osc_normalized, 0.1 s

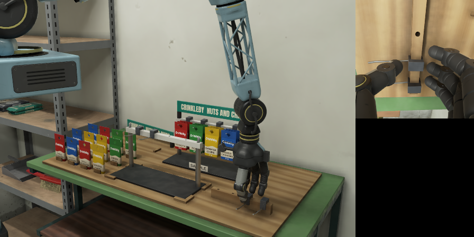R 677 -206 69, 7 2 -100, 95 29 7, 40, tips 0 -33 176, 30 31 178, 0 31 178, -30 31 178. Camera -186 -925 614, 60 75 -26, 78 -62 0

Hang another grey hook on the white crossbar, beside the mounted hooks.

[0.000, 0.000, -0.003, 0.000, 0.000, 0.000, 0.47, 0.000, 0.000, 0.000, 0.000, 0.000, 0.000, 0.000, 0.000, 0.000, 0.000, 0.000, 0.000]
